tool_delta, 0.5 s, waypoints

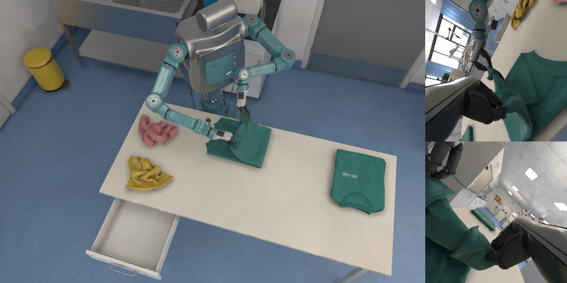R 62 1703 1016, 45 88 -14, 84 -47 -26, 3, tips 16 33 125, 22 50 126, 6 51 127. L 140 1675 1226, 33 94 -10, 30 0 95, 0, tips 16 -37 125, 22 -52 126, 3 -52 126. Base. Camera 2678, -3 85 52, 100 3 0

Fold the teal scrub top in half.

R500501501500500500497t503538482i496475486m499485491 L499500501500500500499t504462480i497524488m502511494 B482481500
